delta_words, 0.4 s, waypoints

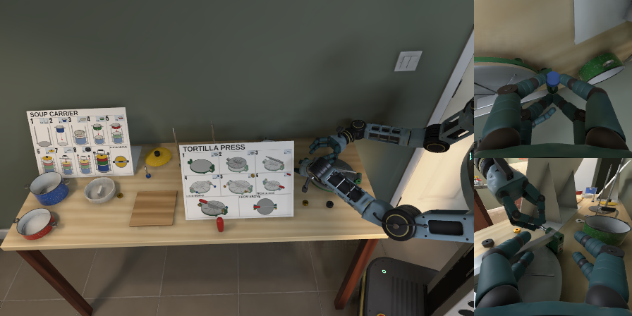R 311 1003 1002, -85 18 -50, -51 0 86, 63, tips 19 -40 131, 19 39 132, -19 40 131, -19 -40 131. L 244 1005 917, -5 74 67, -91 -31 27, 15, tips 18 15 130, 19 -15 130, -19 -5 131, -19 4 131. Base. Camera 1080, -3 71 70, 100 4 0

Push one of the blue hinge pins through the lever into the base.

R open 1t500500500i500500500m500500501r500500500 L away 3 close 15t501476488i501540471m500537469r500463469 B500500500
